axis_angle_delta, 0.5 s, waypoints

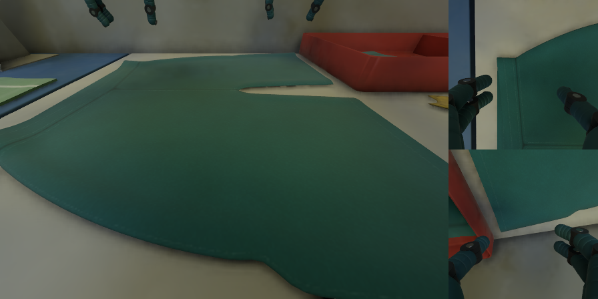R 742 -161 914, 41 4 -91, 8 99 8, 81, tips 0 -51 146, 12 47 147, -12 47 147. L 661 206 907, 28 -1 -96, -4 -100 -1, 81, tips 0 51 146, 12 -46 146, -12 -46 146. Base. Head 0 38. Camera 182 0 923, 79 0 -62, 0 -100 0

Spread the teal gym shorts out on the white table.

right position: 4.8 0.3 -5.7; rotation: 0.15 -0.84 0.53 4.6; gripper: 6.7; thumb: 0.0 0.7 0.0; index: 0.0 -0.7 0.0; middle: 0.0 -0.7 0.0
left position: 2.3 0.1 -5.8; rotation: 0.76 0.65 0.01 2.2; gripper: 6.7; thumb: 0.0 -0.9 0.0; index: 0.0 0.7 0.0; middle: 0.0 0.7 0.0
base: 0.0 0.0 0.0
